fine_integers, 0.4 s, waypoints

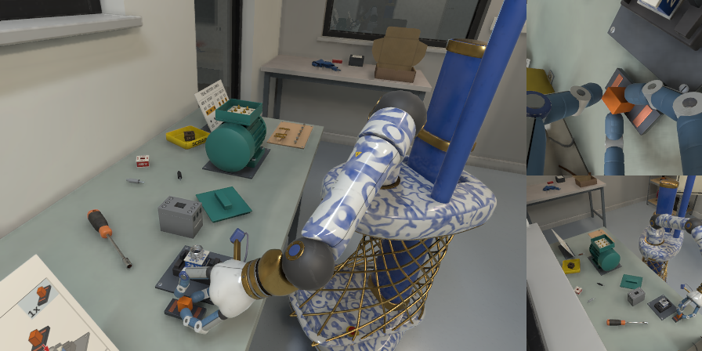R 651 319 42, 66 -42 -62, -51 36 -78, 24, tips 0 -21 145, 17 10 145, -17 10 145. Base. Camera 665 725 536, -28 -82 -50, -95 29 6
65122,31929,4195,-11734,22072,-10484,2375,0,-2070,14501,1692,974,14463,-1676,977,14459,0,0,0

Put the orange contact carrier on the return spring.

65513,31660,3672,-11744,22047,-10456,2063,0,-1778,14668,1520,861,14660,-1562,884,14656,0,-3,1
